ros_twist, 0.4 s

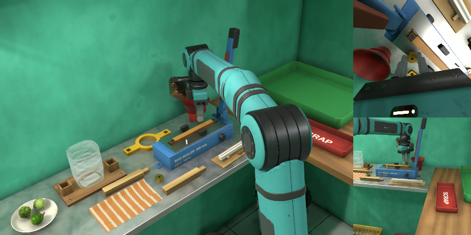R 570 -530 931, 0 0 -100, -57 82 0, 26. Camera 29 486 1656, 45 -72 -53, -87 -49 -7

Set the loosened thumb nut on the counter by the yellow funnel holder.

twist: {linear: {x: 0.000, y: 0.000, z: 0.018}, angular: {x: 0.00, y: 0.00, z: 0.01}}
gripper: {position: 0.020}
